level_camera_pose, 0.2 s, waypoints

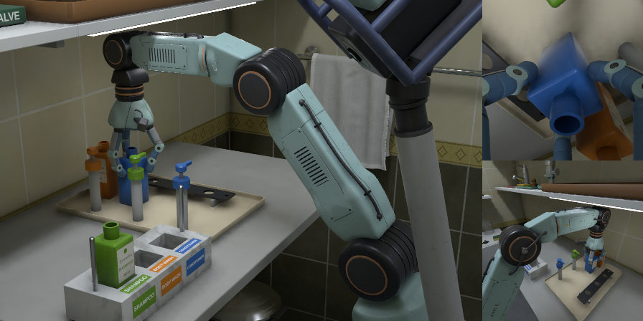R -232 489 1399, 0 100 0, -100 0 10, 54, tips 0 -34 147, 30 17 147, -31 18 147. Base. Camera 1428, 0 32 95, 100 0 0
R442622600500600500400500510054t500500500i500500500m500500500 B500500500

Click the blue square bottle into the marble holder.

R442622600500600500400500510036t500521492i475486488m525486489
